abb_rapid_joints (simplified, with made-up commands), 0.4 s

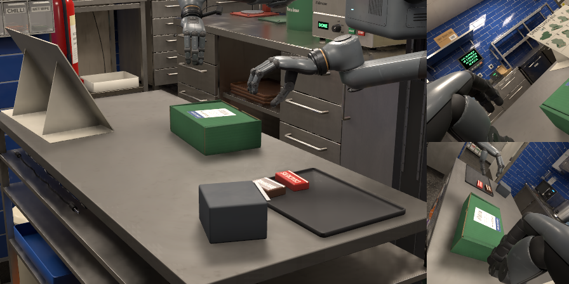R joints 28 67 -23 104 106 -65 -50, 552 -234 1016, 6 16 -98, 25 95 17, 0, tips 15 39 123, 24 49 124, 6 50 124, -13 51 121. L joints -5 71 -34 129 -29 -37 90, 520 210 1010, 56 -9 -82, -81 15 -57, 50, tips 16 -13 124, 27 -80 125, 6 -80 125, -16 -80 121. Torso joints 727. Base. Camera 1139 1725 1404, -29 -91 -30, -95 31 -1
T_ROB_R: MoveAbsJ [27.6,66.7,-23.3,104.0,106.3,-65.5,-50.1], v10, fine, tool0;
T_ROB_R: g_MoveTo 0.0;
T_ROB_R: Set_thumb [15.1,38.8,123.0];
T_ROB_R: Set_index [23.6,48.7,124.3];
T_ROB_R: Set_middle [5.6,49.9,124.2];
T_ROB_R: Set_ring [-12.9,51.1,121.1];
T_ROB_L: MoveAbsJ [-4.6,70.7,-34.2,128.8,-29.5,-36.9,90.0], v10, fine, tool0;
T_ROB_L: g_MoveTo 50.0;
T_ROB_L: Set_thumb [16.4,-13.4,123.8];
T_ROB_L: Set_index [26.6,-80.1,124.6];
T_ROB_L: Set_middle [5.6,-79.8,124.7];
T_ROB_L: Set_ring [-15.6,-80.4,121.2];
Set_torso [727.5];
Set_base [0.0,0.0,0.0];

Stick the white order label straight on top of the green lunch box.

T_ROB_R: MoveAbsJ [27.6,66.7,-23.3,103.7,106.5,-65.9,-50.3], v10, fine, tool0;
T_ROB_R: g_MoveTo 0.3;
T_ROB_R: Set_thumb [15.9,41.5,122.1];
T_ROB_R: Set_index [23.5,49.9,124.3];
T_ROB_R: Set_middle [5.6,50.0,124.3];
T_ROB_R: Set_ring [-13.3,51.2,121.2];
T_ROB_L: MoveAbsJ [-4.6,70.7,-34.3,128.9,-29.5,-37.2,89.9], v10, fine, tool0;
T_ROB_L: g_MoveTo 50.1;
T_ROB_L: Set_thumb [16.5,-13.2,123.8];
T_ROB_L: Set_index [26.3,-80.3,125.3];
T_ROB_L: Set_ring [-15.3,-80.6,121.2];
